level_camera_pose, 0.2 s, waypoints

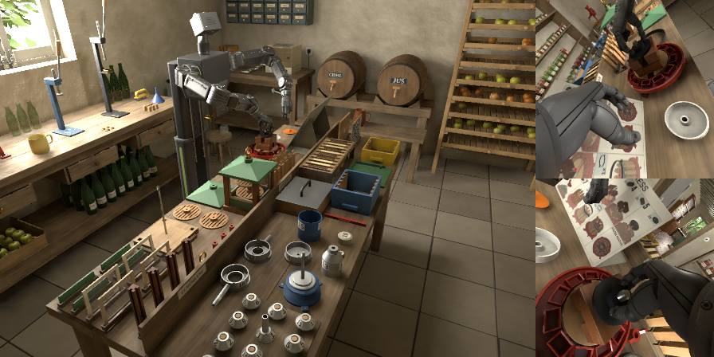R -20 750 1951, 1 100 0, 100 -1 6, 34, tips 13 14 105, 20 61 105, 5 61 106, -8 36 47, -18 35 43. L 91 728 2155, 0 100 0, -3 0 100, 47, tips 12 -9 105, 20 -68 105, 5 -69 106, -8 -34 56, -18 -33 50. Base. Camera 907, -1 47 88, 100 2 0
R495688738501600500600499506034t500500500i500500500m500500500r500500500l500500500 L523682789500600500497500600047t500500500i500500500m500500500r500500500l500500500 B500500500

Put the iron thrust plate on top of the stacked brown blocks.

R495686738500600500600500506036t500499500i499502500m500502500l500499501
